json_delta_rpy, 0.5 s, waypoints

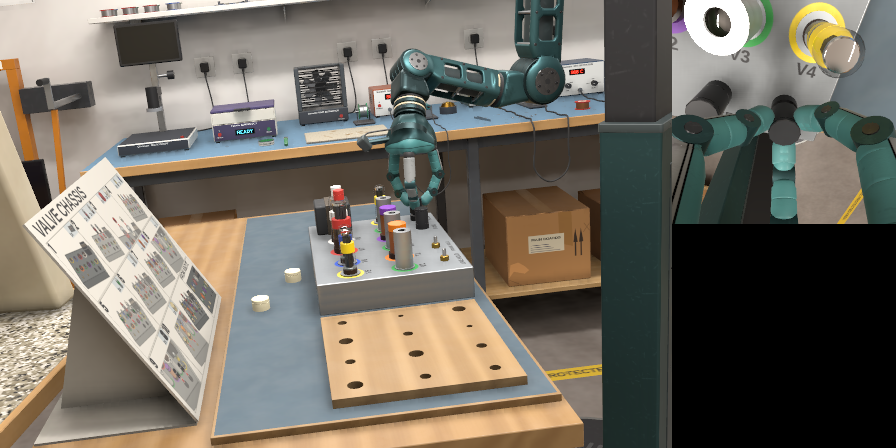R 224 278 100, 0 -1 -100, 39 -92 0, 17, tips 0 -17 152, 15 9 152, -14 8 151. Base. Camera -509 1491 452, 59 -77 -26, -81 -58 -10

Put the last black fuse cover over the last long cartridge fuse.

{"arm": {"position": {"x": 0.2, "y": -0.3, "z": -0.8}, "rotation": {"roll": 2.9, "pitch": 0.2, "yaw": -42.2}, "grip": 0.13, "thumb": {"thumb_x": 0.0, "thumb_y": -1.4, "thumb_z": 0.1}, "index": {"index_x": 1.2, "index_y": 1.1, "index_z": 0.1}, "middle": {"middle_x": -1.1, "middle_y": 0.1, "middle_z": 0.2}}, "base": {"forward": 0.6, "left": 0.0, "turn_left": 0.0}}
